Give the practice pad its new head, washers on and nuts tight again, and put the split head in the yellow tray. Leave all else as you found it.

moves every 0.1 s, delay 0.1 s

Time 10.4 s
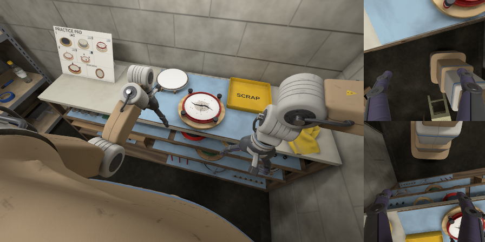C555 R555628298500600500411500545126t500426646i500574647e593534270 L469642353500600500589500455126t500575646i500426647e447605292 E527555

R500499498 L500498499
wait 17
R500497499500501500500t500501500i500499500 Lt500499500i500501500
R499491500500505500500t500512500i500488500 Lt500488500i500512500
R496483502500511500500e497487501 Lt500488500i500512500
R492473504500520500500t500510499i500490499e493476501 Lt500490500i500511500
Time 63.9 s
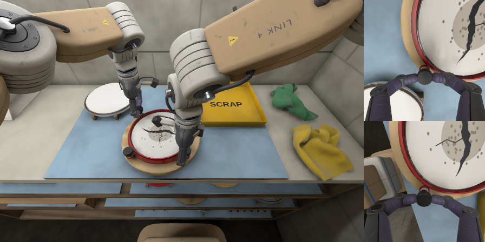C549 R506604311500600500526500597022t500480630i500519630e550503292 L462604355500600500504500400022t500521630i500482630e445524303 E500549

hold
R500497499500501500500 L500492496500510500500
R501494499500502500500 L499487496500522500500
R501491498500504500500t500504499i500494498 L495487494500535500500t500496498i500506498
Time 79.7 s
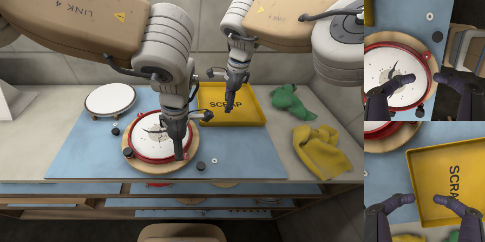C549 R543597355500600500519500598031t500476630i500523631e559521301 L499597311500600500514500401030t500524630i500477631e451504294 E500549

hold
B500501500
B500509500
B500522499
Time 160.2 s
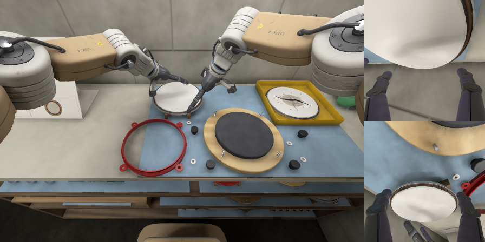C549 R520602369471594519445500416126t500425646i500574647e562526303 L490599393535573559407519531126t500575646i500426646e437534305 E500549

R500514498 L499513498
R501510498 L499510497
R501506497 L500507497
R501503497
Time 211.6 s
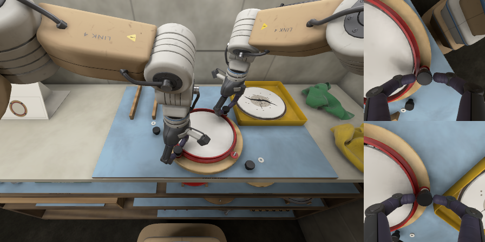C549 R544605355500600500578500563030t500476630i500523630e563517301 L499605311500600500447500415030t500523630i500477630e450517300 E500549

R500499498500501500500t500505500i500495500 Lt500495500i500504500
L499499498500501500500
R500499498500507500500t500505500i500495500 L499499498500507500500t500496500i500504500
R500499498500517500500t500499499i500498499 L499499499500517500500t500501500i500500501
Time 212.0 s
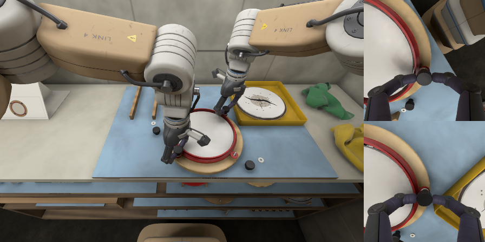C549 R544605355500600500579500562024t500480630i500520631e563517301 L499605311500600500446500416024t500520630i500479630e450517300 E500549

R500499499500532500500t500502498i500494497 L500499499500532500500t500499498i500505498
R500499499500547500500t500505497i500490495 L500499499500547500500t500495497i500509496
R499499497500557500500t500507497i500489495e495517504 L500499498500557500500t500493496i500512494e503488495
R499498497501560500500t500508497i500488495 L499498498500560500500
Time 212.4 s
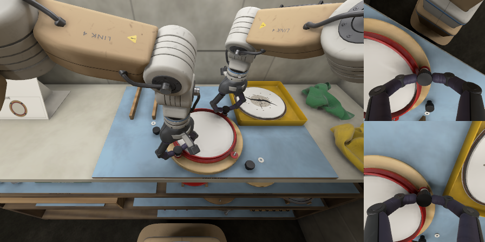C549 R544605355500600500599500512022t500480629i500518630e562520302 L500605311500600500410500456022t500520629i500481630e451515299 E500549

R500498497500561500500 L499498498500561500500t500492497i500511495
R500499497499559499500e490512501 L499498499500559500500e504488494
R499499497499561499500e491506501 L499498498500561500500i500511495
R499499497500561499500 L499498498500562500500
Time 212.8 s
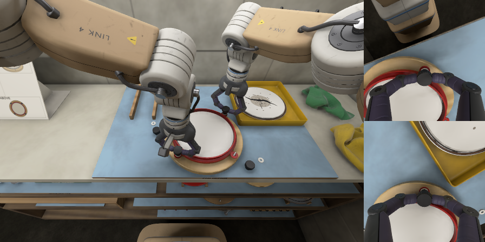C549 R544605355500600500571500430021t500481629i500518630e561524303 L499605311500600500410500543021t500519629i500481630e452510296 E500549

R499499497500560500500e496504500 L499499498500561500500
R499499497500560500500e498501500 L499499498500560500500
R499499497500561500500e498501500 L499498498500560500500e504495496
R499499497500561500500e497503500 L499499498500561500500e501501500
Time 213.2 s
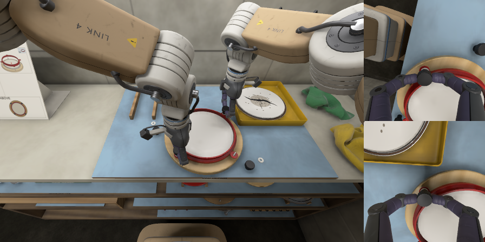C549 R543605355500600500489500401021t500481630i500519630e561525303 L499605311500600500478500597021t500520630i500482630e454505293 E500549

R499499497500560500500e496503500 L499499498500560500500e499504502
R499499497500561500500e496504499 L499499498500561500500
R499499497500560500500e495503500 L499499498500560500500e501501500
R499499498500561500500e495503500 L499499498500561500500e499504502
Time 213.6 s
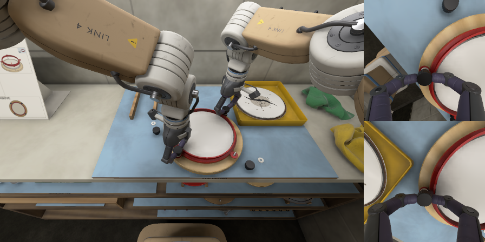C549 R543605355500600500416500446021t500481630i500519630e561525303 L499605311500600500562500578021t500520630i500482630e454504292 E500549

R499499498500560500500e495503500 L499499499500560500500e499504502
R499499498500560500500e496503500 L499499498500561500500e500501500
R499499498500560500500e496502500 L499499498500560500500e500501501
R500499498500560500500e496503500 L499499499500560500500e500502501
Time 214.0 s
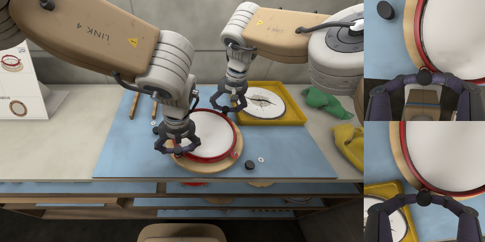C549 R543605355500600500405500532021t500480630i500518630e560525303 L499605311500600500600500501021t500520630i500482630e454504293 E500549

R500499498500561500500e497503500 L499499499500561500500e500500500
R500499498500560500500e497503500 L499499499500560500500e500502501
R500499498500561500500e496503499 L499499499500561500500
R500499498500561500500e496505500 L499499499500561500500e501500500
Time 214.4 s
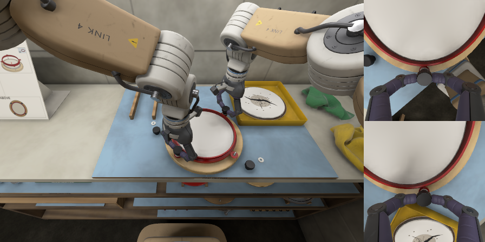C549 R543605355500600500455500589021t500480630i500518630e560525303 L499605311500600500572500430021t500519630i500481630e455504293 E500549

R500499498500546500500 L499499499500546500500
R500499498500523500500 L499499499500523500500
hold
R500499497
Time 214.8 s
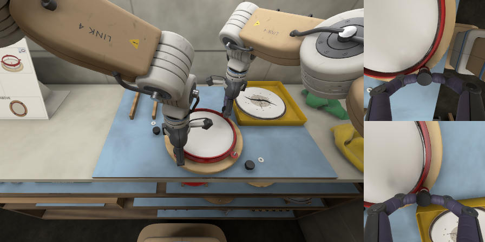C549 R543605355500600500519500598021t500480630i500517630e558527303 L499605311500600500514500401021t500519630i500481630e455503292 E500549

hold
hold
R500499497501496500500t500504498i500494497 L499499499500497500500t500496498i500506497
R500499497501492500500t500501500i500499500 L499499499500492500500t500500501i500501500
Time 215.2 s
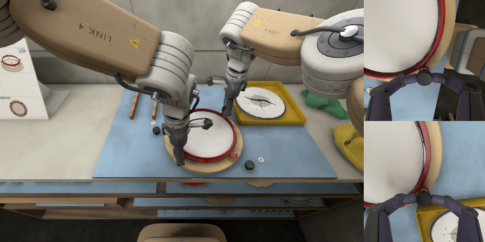C549 R543605355500600500519500598021t500480630i500518630e559527303 L499605311500600500515500401021t500519630i500481630e455503292 E500549

R500499497500484500500t500498500i500502500 L499499499500484500500t500502500i500498500
R500499498500475500500t500496500i500504500 L499499499501475499500t500504500i500497500
R499499498500460500500 L499499499501460499500
R500499497500448500500 L499499498500447500500
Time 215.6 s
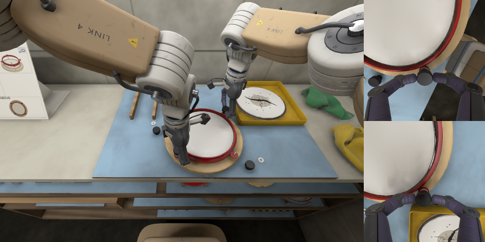C549 R543605355500600500489500599027t500476630i500521630e560525303 L499605311500600500543500410027t500523630i500479630e454505293 E500549

R500499496500441500500i500502500 L499499498500441500500i500499500
R500499497500440500500e500497500 L499498498500441500500i500499500
R500498497500440500500t500501500e496503500 L500498499500440500500
R500499497500441500500e497505501 L500499499500440500500
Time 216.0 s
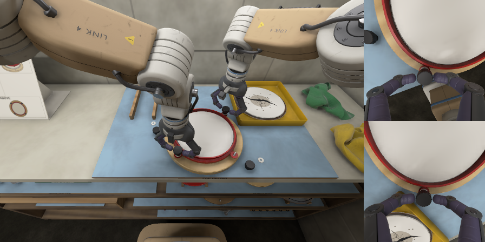C549 R543605355500600500417500555031t500475630i500523630e562522302 L499605311500600500597500474030t500524630i500477630e451509296 E500549

R500499497500441500500e498503501 L499499499500441500500
R499499497500440500500e498502501 L499499498500441501500
R499498497501440500500e498502500 L500499498500440501500e501510503
R500498497500441500500 L500499498500440500500e500506502
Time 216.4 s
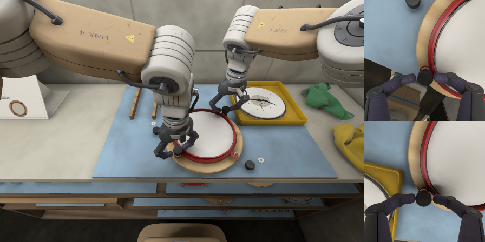C549 R543605355500600500402500482030t500476630i500523631e562522302 L499605311500600500587500549030t500524630i500477630e450515299 E500549

R501499498500440500500e497503500 L500499498500440500500e502500500
R500499498500440500500e496505501 L500499499500440500500
R500499498501440500500e497505501 L500499499500439500500e501501500
R500498497501440500500e498503500 L499499499500440500500e501500500
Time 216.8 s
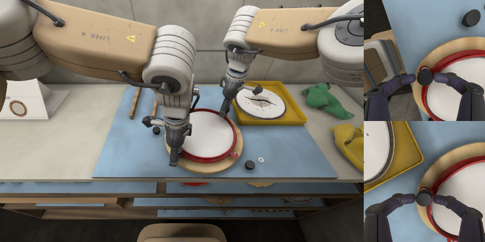C549 R543605355500600500451499413030t500476630i500523631e562521302 L499605311500600500518500598030t500524630i500477630e450516299 E500549

R501498497500441500500e498503500 L499499499500441500500e501500500
R501499497500440500500e496503500 L500499498500440500500e501502500
R500499498501440500500e497503500 L500498499500441500500e501502500
R500499498501440500500e497503500 L500499499500441500500e501501500
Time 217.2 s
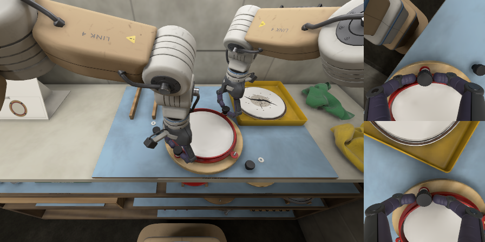C549 R544605355500600500547500412030t500476630i500523631e562521302 L500605311500600500426500568030t500524630i500477630e450516299 E500549

R500499498500440500500e496503500 L499499499500440500500e501501500
R500499498500441500500e496503500 L499498499500441500500e500500500
R500498498501440500500e497503500 L499499499500440500500e500501500
R500498498501440500500 L499499500500439500500e500502501
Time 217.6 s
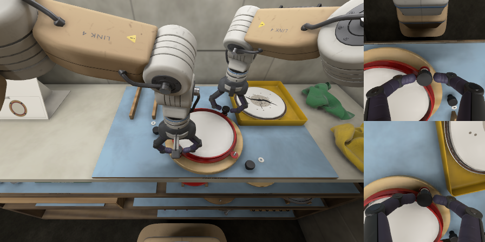C549 R544605355500600500598500481030t500476630i500523631e562521302 L499605311500600500401500487030t500524630i500477630e450516299 E500549

R500499498500440500500 L500499499500440500500e500503501
R500499498500444500500 L499499499500444500500e500503501
R500499498500466500500 L499499499500466500500
R500498498500487500500 L499498499501487500500
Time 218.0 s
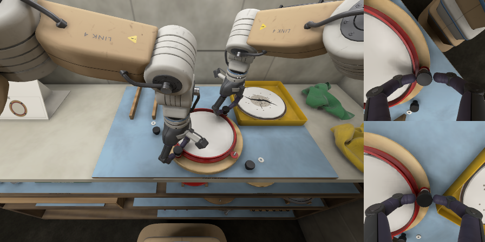C549 R544605355500600500585500553030t500476630i500523631e563518301 L499605311500600500437499422030t500524630i500477630e450516299 E500549

hold
L500499499500500499500
L500499499
L500499499500500500500
